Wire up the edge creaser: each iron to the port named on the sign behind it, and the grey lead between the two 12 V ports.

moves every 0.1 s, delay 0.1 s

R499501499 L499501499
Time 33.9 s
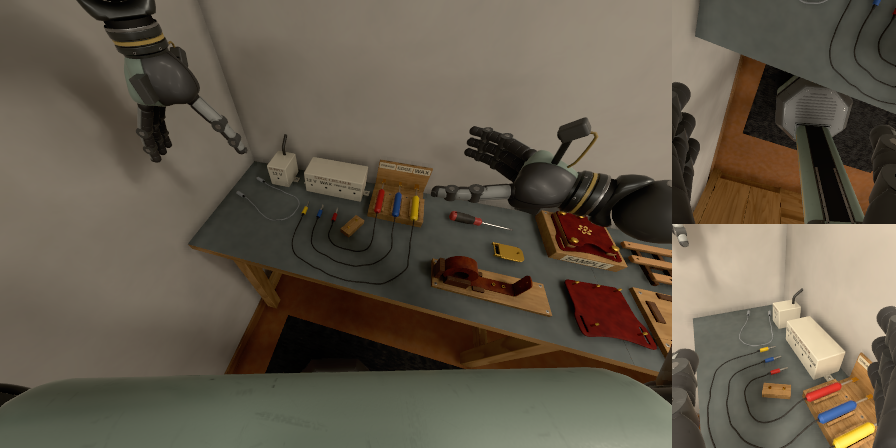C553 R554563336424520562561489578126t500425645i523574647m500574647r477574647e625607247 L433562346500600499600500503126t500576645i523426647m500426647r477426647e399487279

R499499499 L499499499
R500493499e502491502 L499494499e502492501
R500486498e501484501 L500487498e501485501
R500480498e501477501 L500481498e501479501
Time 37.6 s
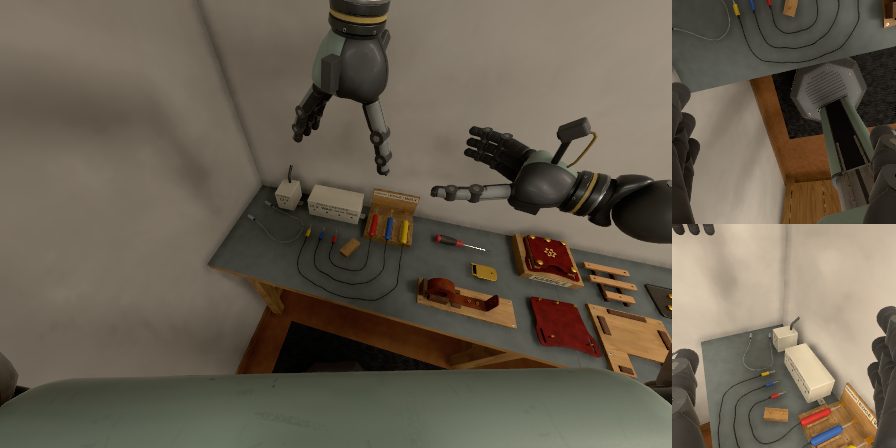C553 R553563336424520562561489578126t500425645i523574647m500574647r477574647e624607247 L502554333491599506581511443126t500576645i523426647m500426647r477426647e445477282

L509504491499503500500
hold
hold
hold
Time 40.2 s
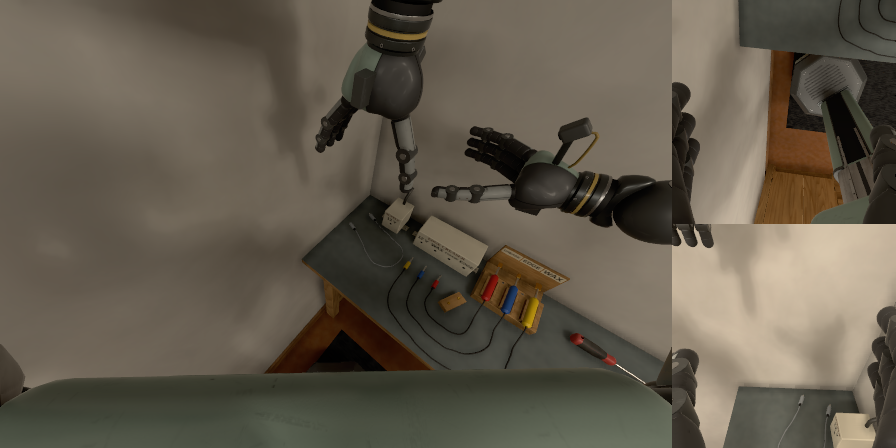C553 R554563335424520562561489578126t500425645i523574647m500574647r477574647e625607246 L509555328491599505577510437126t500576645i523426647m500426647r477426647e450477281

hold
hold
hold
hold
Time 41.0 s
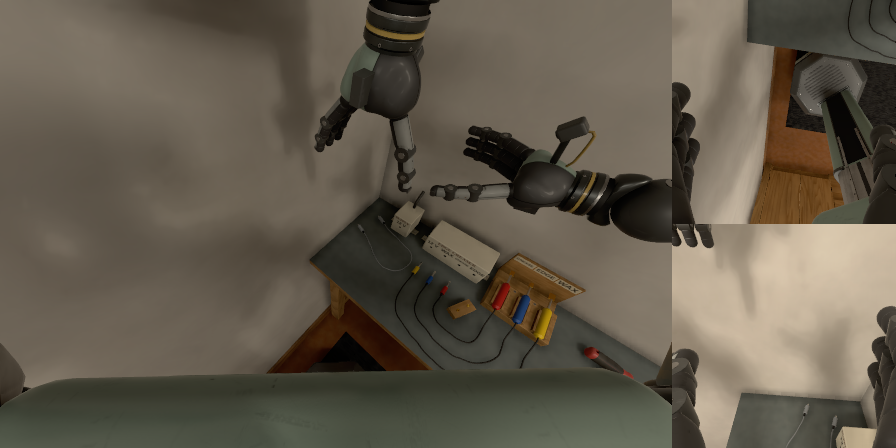C553 R553563336424520562561489578126t500425645i523574647m500574647r477574647e624607247 L509555329491599505577510437126t500576645i523426647m500426647r477426647e449477282

hold
hold
Ri500503499r500503499
Ri500512495r500512495
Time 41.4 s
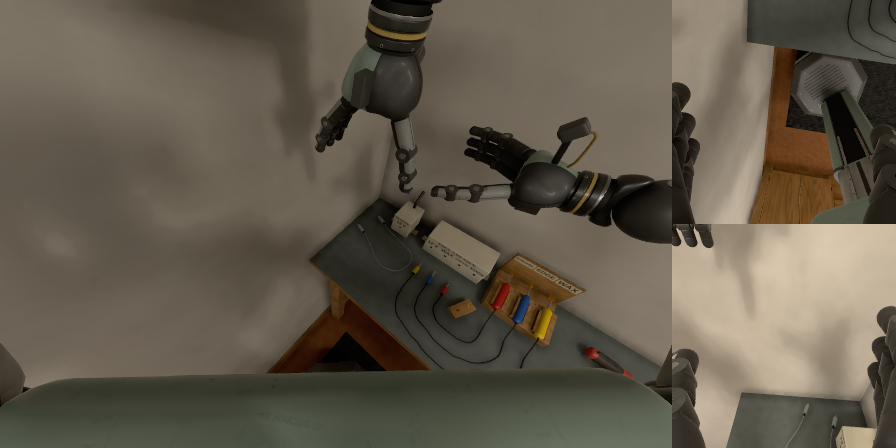C553 R553563336424520562561489578126t500425645i523574647m500574647r477574647e624607247 L509555328491599505577510437126t500576645i523426647m500426647r477426647e449477282

Ri500518491r500518491
Ri500518490r500518490
Ri500518487r500518487
Ri500513489r500513489
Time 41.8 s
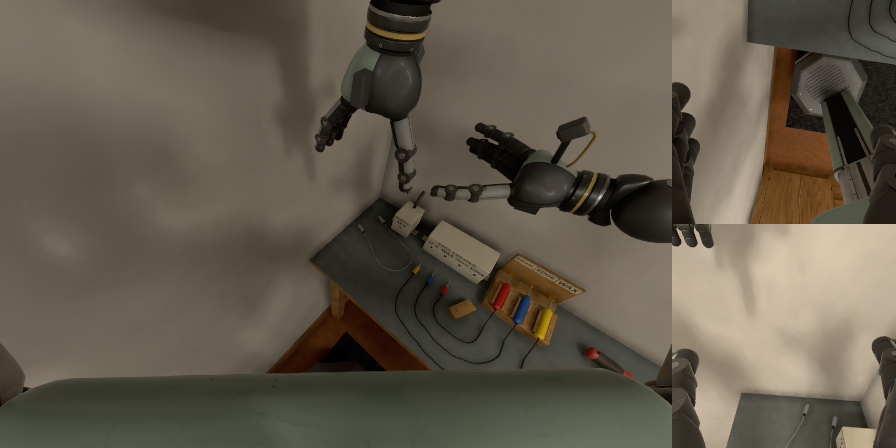C553 R553563336424520562561489578126t500425645i523589640m500574647r477589640e624607247 L509555328491599505577510437126t500576645i523426647m500426647r477426647e449477282

hold
Ri500505496r500505496
Rt500501500
R498504501501500498500t500504500m500496500
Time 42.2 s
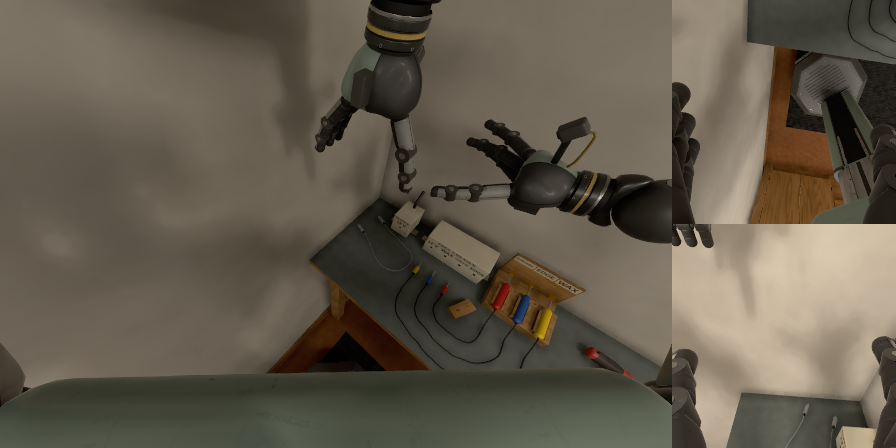C553 R553563336424520562561489578126t500424645i523602629m500574647r477602629e624607247 L509555328491599505577510437126t500576645i523426647m500426647r477426647e449477282

R497508503501500496500t500508500m500493500
R497512505502500494500t500510500m500490500
R497515506503500492500t500511500m500489500
R497519507503500491500t500509500m500489500
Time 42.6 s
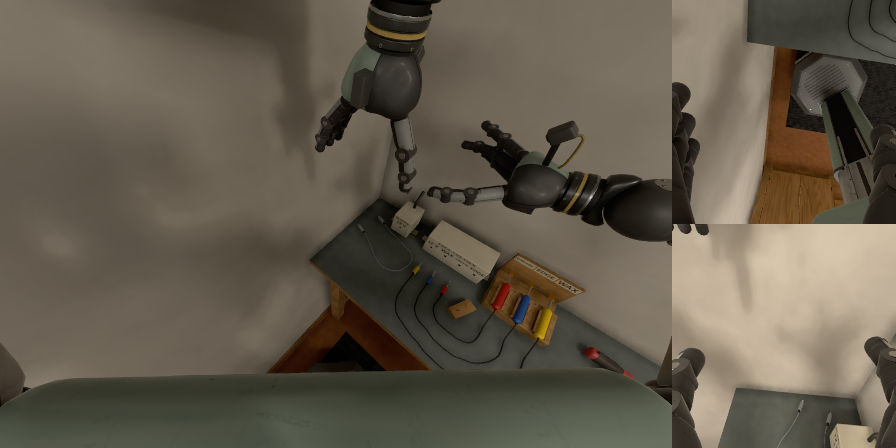C553 R553566338425523563561484578117t500431645i523603629m500567647r477603629e625606248 L509555328491599505577510437126t500576645i523426647m500426647r477426647e449477282

R497521508503499490500t500508500m500489500
R496524508503499488500t500506499m500489499
R497526508503499487500t500506499m500489499
R497529508503499485500t500506499m500489498
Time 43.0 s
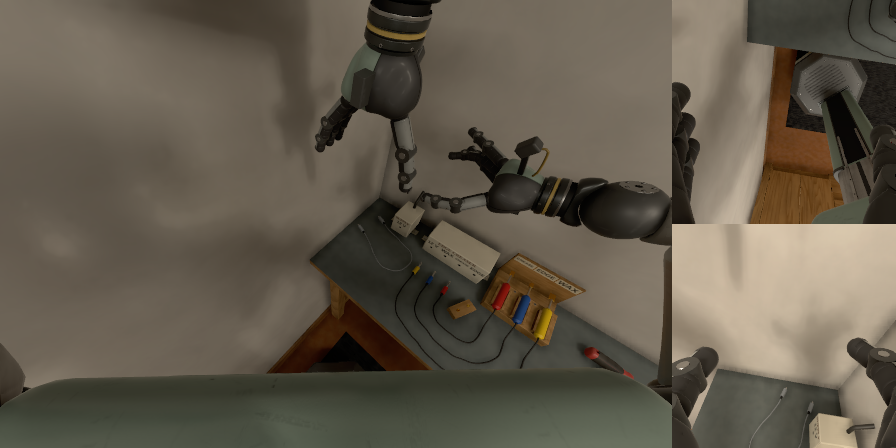C553 R552575342429530563556472578095t500441646i523603629m500553647r477603629e626605248 L509555328491599505577510437126t500576645i523426647m500426647r477426647e449477282

R498532507504498484500t500507500m500489494
R499534506504497483500t500508500m500489490
R499537505503497482500t500509499m500489486
R500538503503496482500t500510496m500490489
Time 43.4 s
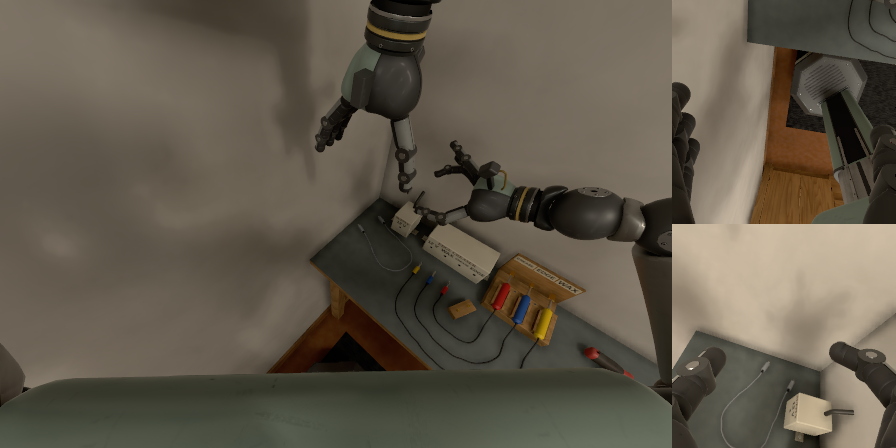C553 R552588345435543563545455577074t500448645i523603629m500539641r477603629e628602249 L509555328491599505577510437126t500576645i523426647m500426647r477426647e449477282

R501540502503495481500t500510493m500490493
R503541500502494480500t500509491m500489498
R505543498502493479500t500509488m500489500
R506544495502492478500t500509489m500495500
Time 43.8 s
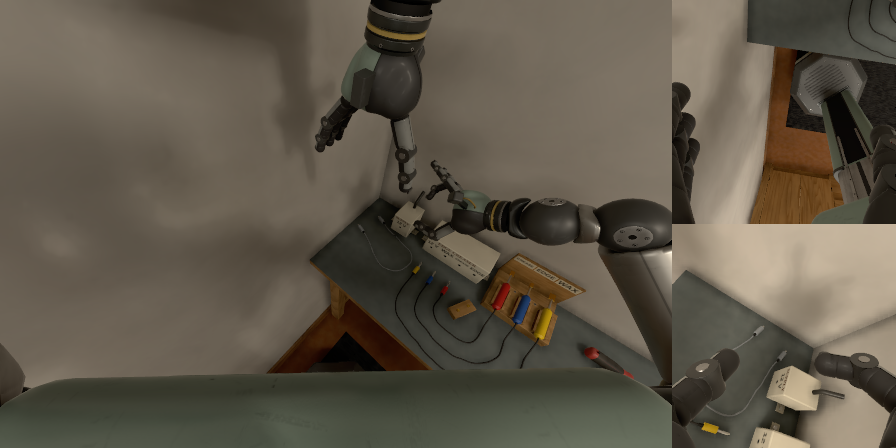C553 R553606347445557561525442577050t500459640i523603629m500527630r477603629e629600250 L509555328491599505577510437126t500576645i523426647m500426647r477426647e449477282

R507544493501492478500t500509493m500496500
R510543491501491477500t500508497m500498500
R511543489500489478500t500507500
R513542487499489478500t500506500
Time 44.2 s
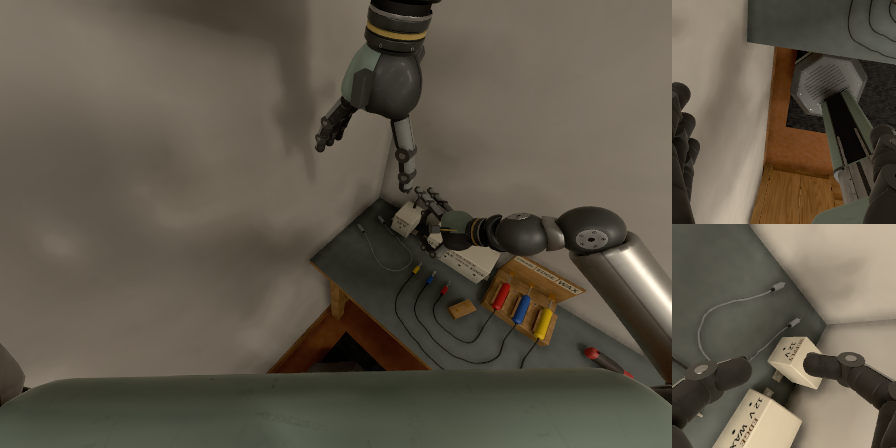C553 R557625345459571556495436577032t500470628i523603629m500520631r477603629e630599251 L509555328491599505577510437126t500576645i523426647m500426647r477426647e449477282

R514540485499489478500t500507500
R515538483499488479500t500505500
R516537482498487479500t500504500
R517535481497487480500t500500499i500499501m500497498r500499501e507487504
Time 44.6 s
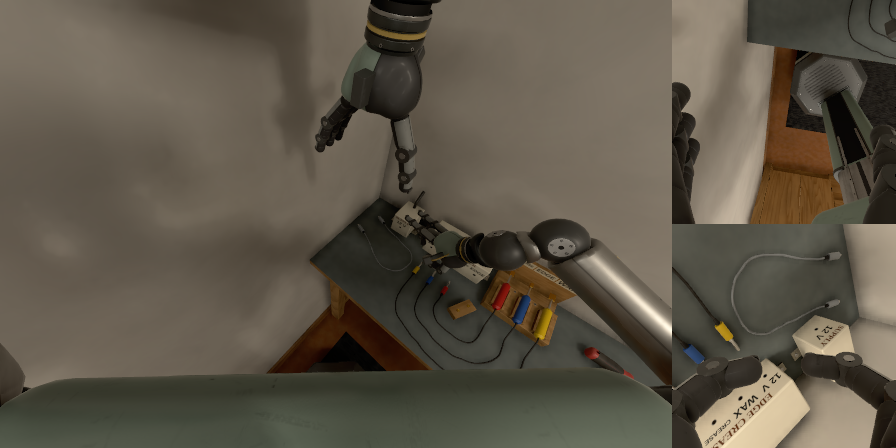C553 R565645339476584549458446573024t500477629i523603629m500519631r477603629e631598250 L509555328491599505577510437126t500576645i523426647m500426647r477426647e449477282

R518531481497487481500t500499500i500499500m500499500r500499500e508486504
R519529481496487482500t500499500e504493502
R518527480496488483500t500501500i500500499m500502501r500500499
R517524481496488484500t500502500i500504496m500501500r500504496
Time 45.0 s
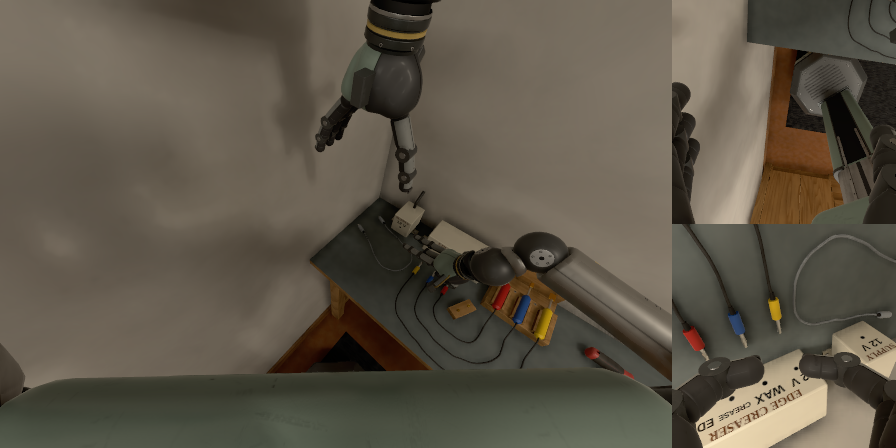C553 R572656332490590542435462566023t500477629i523600631m500518630r477600631e633594250 L509555328491599505577510437126t500576645i523426647m500426647r477426647e449477282

R516521481496489485500i500504496r500504496
R516518483496490487500
R515516484496491488500i500504496r500504496
R513514485497492490500i500504496r500504496
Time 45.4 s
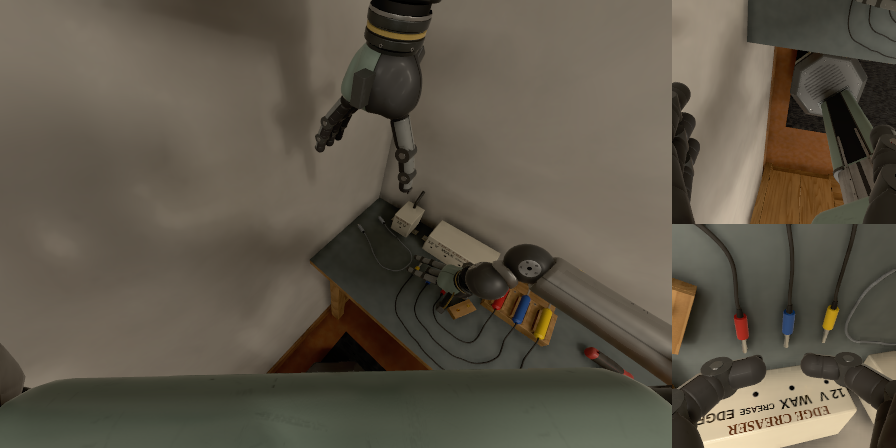C553 R580666325504593536418482555022t500479629i523599632m500519630r477599632e633594249 L509555328491599505577510437126t500576645i523426647m500426647r477426647e449477282

R511511488497493492500i500504496r500504496
R507507492498495494500
hold
hold
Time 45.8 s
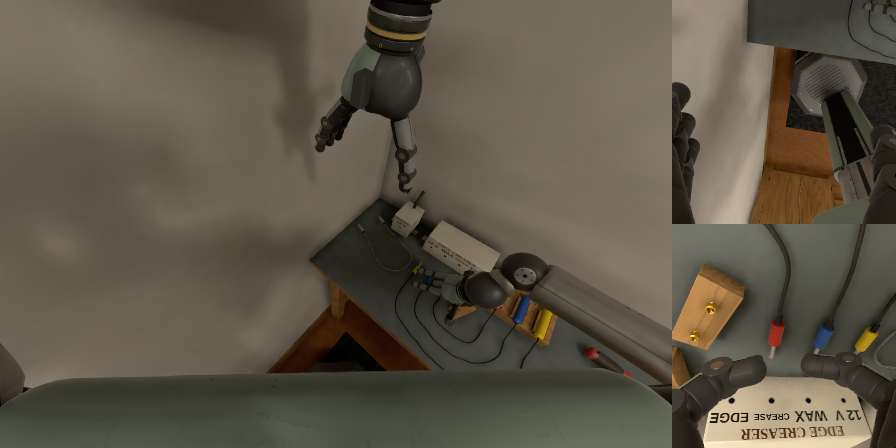C553 R585670320512593533412495547022t500479629i523599633m500519630r477599633e633593249 L509555328491599505577510437126t500576645i523426647m500426647r477426647e449477282

Ri500504496r500504496
hold
R499501498
hold
R498501498i500504496r500504496
hold
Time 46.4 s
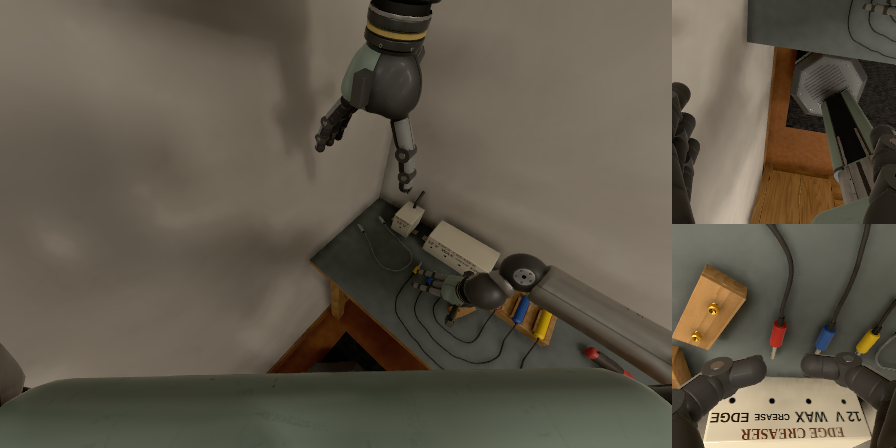C553 R585670320513593533412495546022t500479629i523598633m500519630r477598633e633593248 L509555328491599505577510437126t500576645i523426647m500426647r477426647e449477282

R499501499
hold
R501502500499500501500i500504496r500504496
R503506504496500502500
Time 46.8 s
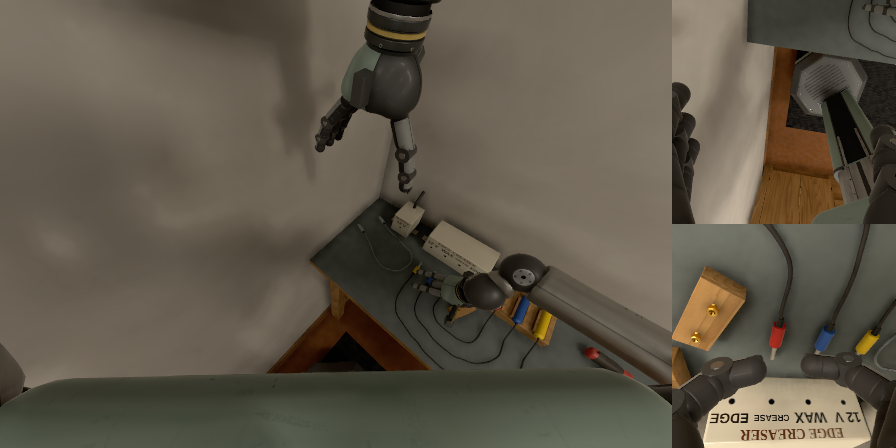C553 R585671320512594533412495546022t500479629i523598633m500519630r477598633e633593248 L509555328491599505577510437126t500576645i523426647m500426647r477426647e449477282

R505513510493500503500
R507521514490500505500i500507494r500507494e494506520
R507526514488501506500e496501525
R506527510491501505500i500504496r500504496e496501520
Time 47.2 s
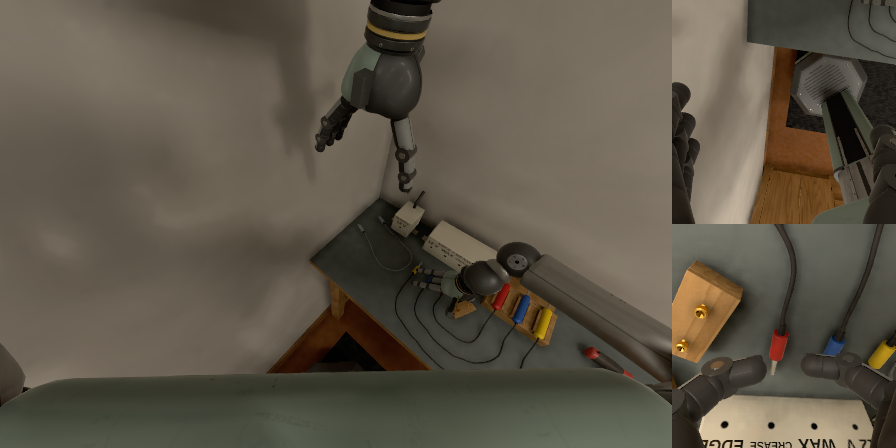C553 R588677324507597521412496547022t500479629i523600632m500519630r477600632e631596253 L509555329491599505577510437126t500576645i523426647m500426647r477426647e449477282

R502525504495500503500
R500519500498500501500
R500511498i500503497r500503497
R500506497i500504496r500504496
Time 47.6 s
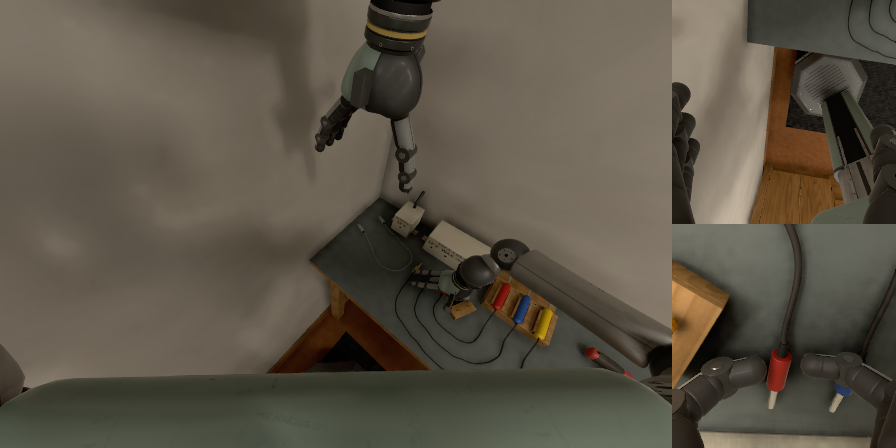C553 R589686326502599515412495548022t500479629i523599633m500519630r477602630e629598258 L509555328491599505577510437126t500576645i523426647m500426647r477426647e449477282

Ri500504496
Ri500504496r500503497
Ri500504496r500501499
Ri500504496
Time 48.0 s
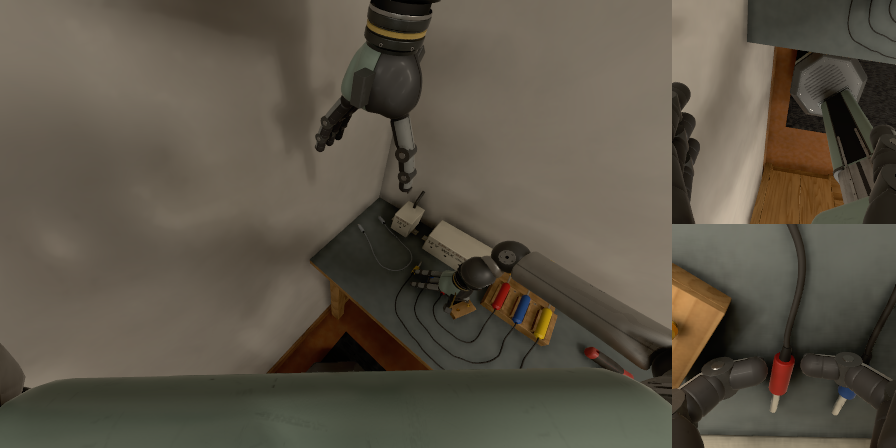C553 R589687326502599515413495548021t500480628i523599633m500519630r477604628e629598257 L509555329491599505577510437126t500576645i523426647m500426647r477426647e449477282

Rt500500501r500501499
Rt500501501m500498500r500499501
Rt500504501m500495500
R498502499
Rt500504501m500495500
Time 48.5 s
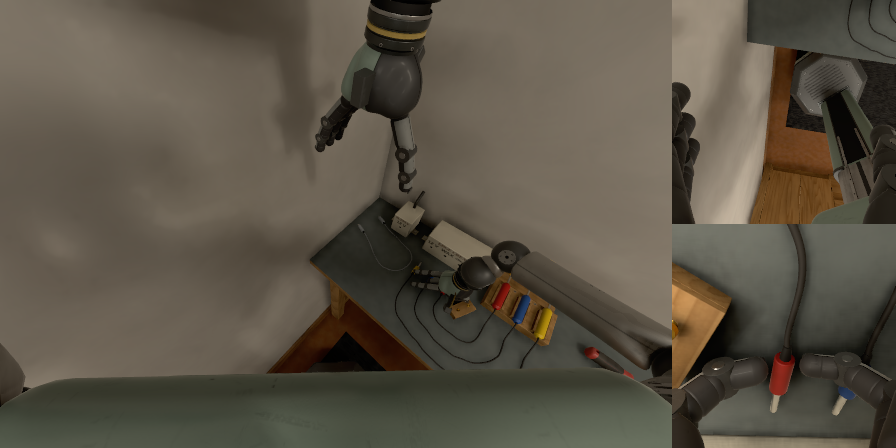C553 R589687326502599515413495548019t500480628i523599633m500517630r477604628e629598258 L509555328491599505577510437126t500576645i523426647m500426647r477426647e449477282

Rt500503500m500495500
Rt500503500m500495500
Rt500499500m500499499
R499502498t500507496i500502498m500488492r500497503
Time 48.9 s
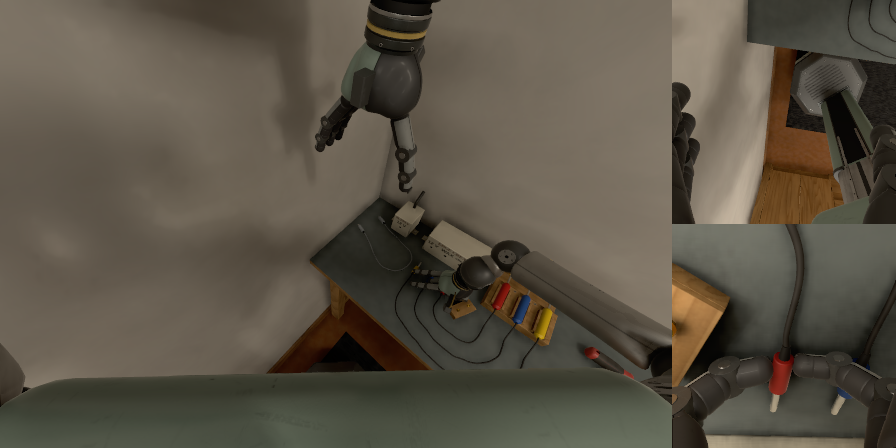C553 R589686327502599515413495548011t500484629i523599633m500513631r477604628e629598258 L509555328491599505577510437126t500576645i523426647m500426647r477426647e449477282

R499500498t500513491i500499501m500478483r500494505
R500492499499501499500t500517488i500496503m500474479r500491507
R502484503499504499500i500495504m500476483r500492506
R507479511500507499500t500518489i500494504m500475483r500494505e503487516
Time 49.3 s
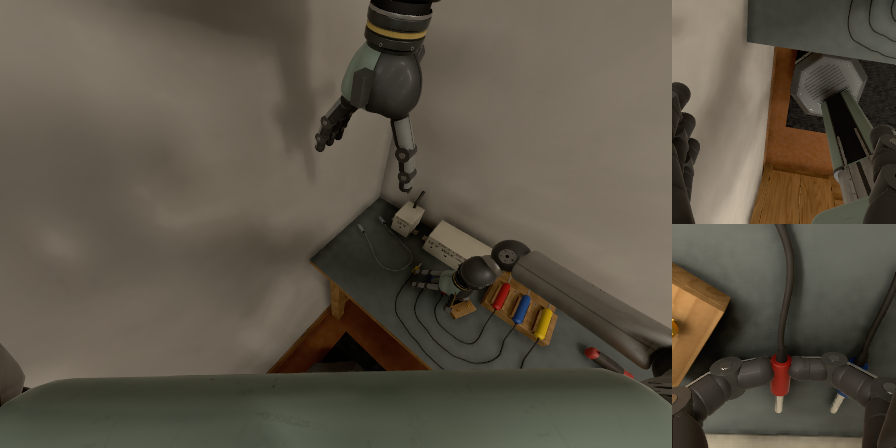C553 R589685326502599515413495549007t500485627i523597634m500510628r477600632e630597258 L509555328491599505577510437126t500576645i523426647m500426647r477426647e449477282

R511482518500509499500t500517490i500494504r500493505e504482521
R513491519500507499500e502487518
R511500514500504500500i500494504r500493504e499496511
R506502506500502500500i500494503m500474481r500493504
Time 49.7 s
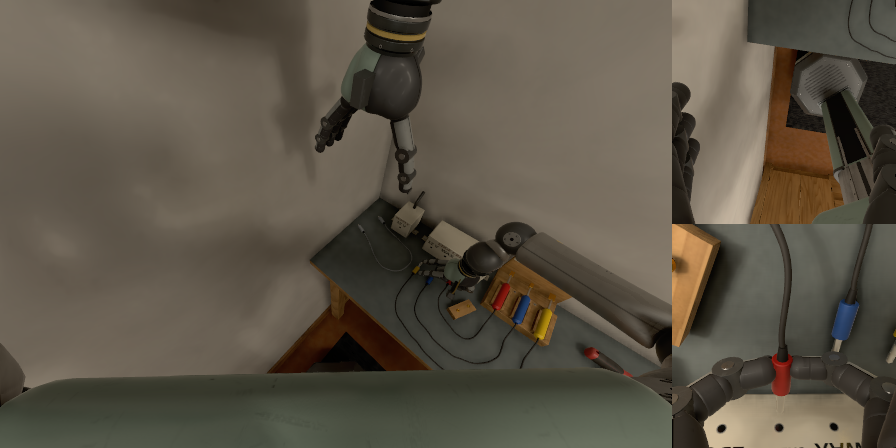C553 R594679333505599514419496558006t500486627i523590639m500510629r477591638e631592264 L509555328491599505577510437126t500576645i523426647m500426647r477426647e449477282

Ri500495503r500493504
Rr500493504
Ri500496502r500493504
R500500501 L498501499
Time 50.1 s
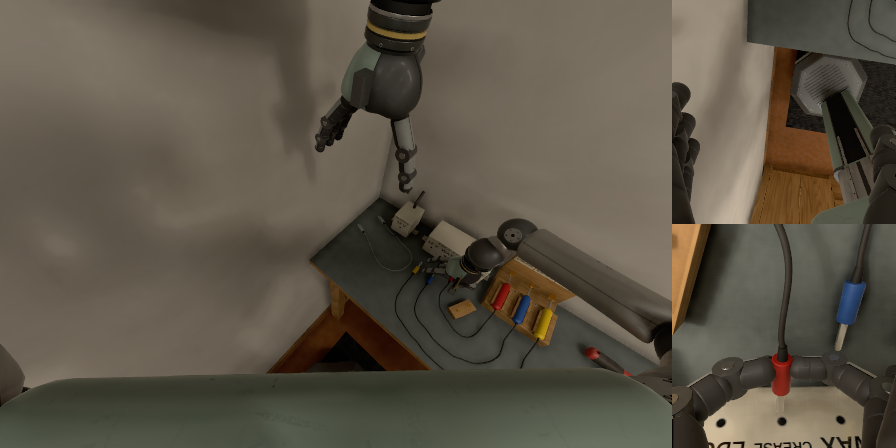C553 R595679334505599514420496560006t500486627i523584642m500510629r477584642e631592265 L509555328491599505577510437126t500576645i523426647m500426647r477426647e449477282

R502500504500499500500
R505500506500498500500
R505500506t500517489i500498501m500474482r500498500
R504500505
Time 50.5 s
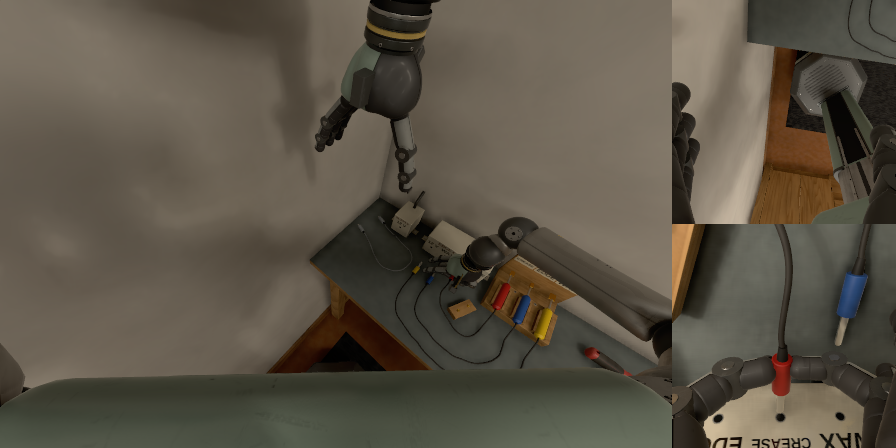C553 R597679336504599514419496558006t500486627i523581644m500510629r477579645e630592266 L509555328491599505577510437126t500576645i523426647m500426647r477426647e449477282

R505500505
R506500506
R506500507
R507501508
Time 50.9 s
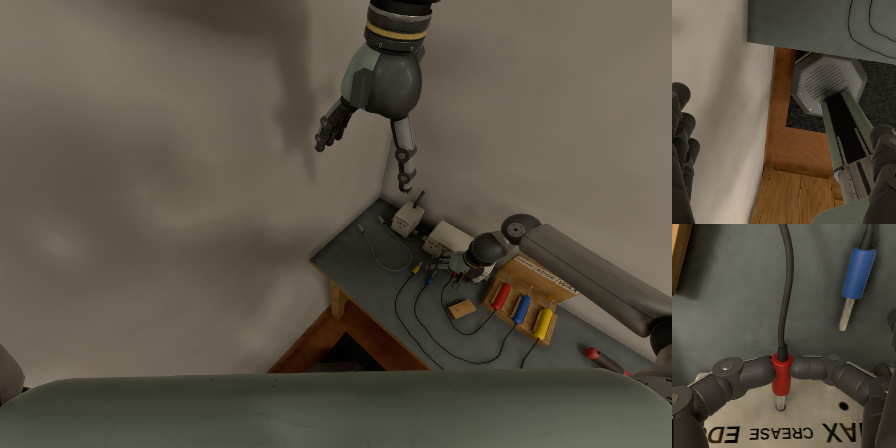C553 R599678339504599514419496558006t500486628i523579645m500510629r477577645e630592267 L509555328491599505577510437126t500576645i523426647m500426647r477426647e449477282

R509500510
R510500511
R512500512
R514500514t500516489i500499500m500474480
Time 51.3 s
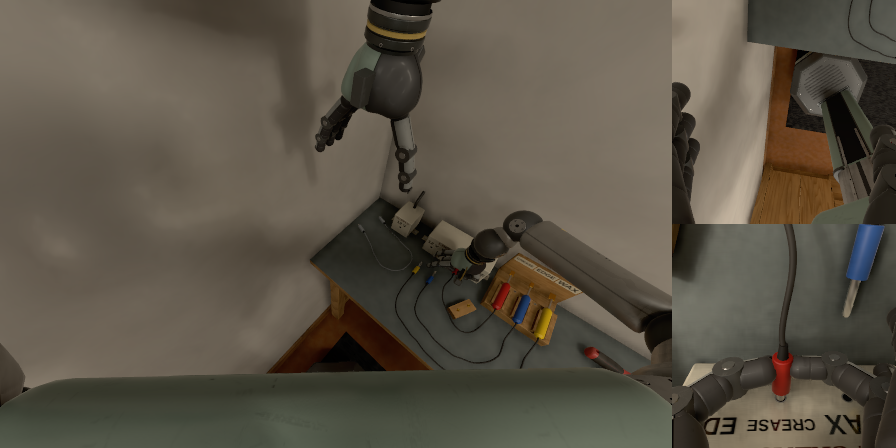C553 R601679342504599513418496558006t500486627i523579645m500510629r477577645e630592269 L509555329491599505577510437126t500576645i523426647m500426647r477426647e450477283

R513500513
hold
hold
R502500501
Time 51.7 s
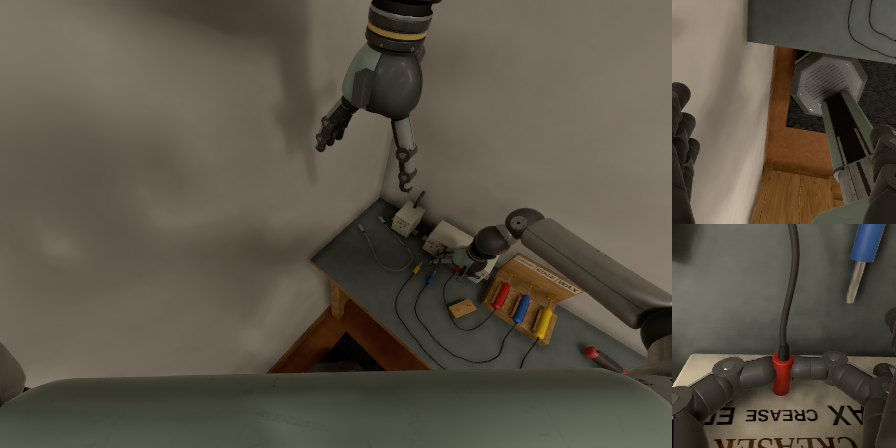C553 R603679344504599513418495558006t500486627i523578645m500510629r477577645e630593270 L509555329491599505577510437126t500576645i523426647m500426647r477426647e450477283

R498500497
R498501497
R498501497
hold
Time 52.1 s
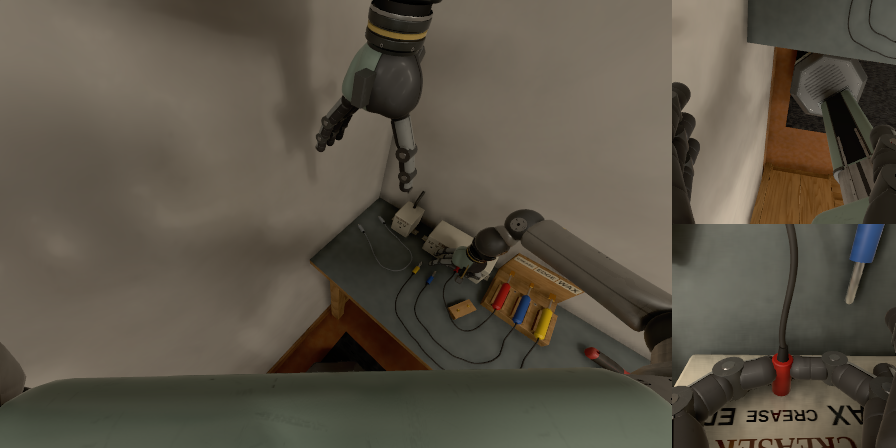C553 R602678343504599514419495558006t500486627i523578645m500510629r477577645e629592268 L509555329491599505577510437126t500576645i523426647m500426647r477426647e450477282

hold
Rt500513492i500499500m500479486
R498500498t500504497i500499500m500492496
R498499498t500499500i500501500m500499500
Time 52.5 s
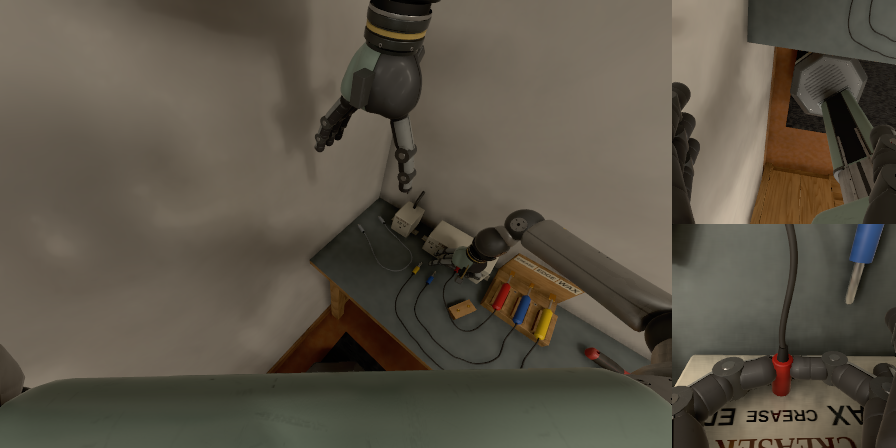C553 R602678343505599514419496558006t500486627i523578645m500510629r477577645e630592268 L509555328491599505577510437126t500576645i523426647m500426647r477426647e449477282

R498498497i500501500m500499500
R496493495m500500499e503492502
R491487492501500500500t500499499m500500499e506486502
R484481488506498498500t500497499i500503499m500503499r500503499e510484493
